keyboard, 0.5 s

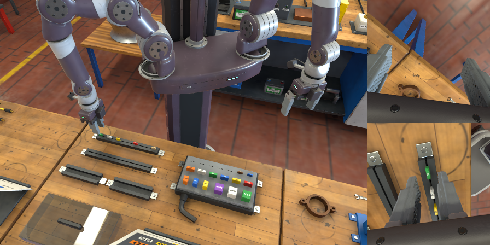R -341 785 678, 0 100 0, 29 0 96, 26. L 402 639 643, 0 100 0, 96 0 29, 94. Base. Camera 855, 0 74 67, 100 0 0

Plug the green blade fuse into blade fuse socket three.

R> f8 s1 x3
